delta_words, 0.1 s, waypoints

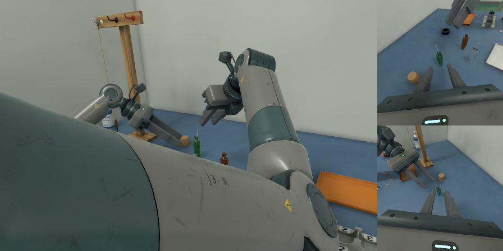R 43 261 708, -36 68 64, 91 12 39, 30. L -62 345 771, 78 63 -4, -4 -2 -100, 48. Camera 418, -3 36 93, 100 7 0

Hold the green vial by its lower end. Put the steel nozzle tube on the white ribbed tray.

R left 7 down 12 away 10 tipnear 1 ccw 2 tipright 1 L right 9 down 13 near 1 tipaway 1
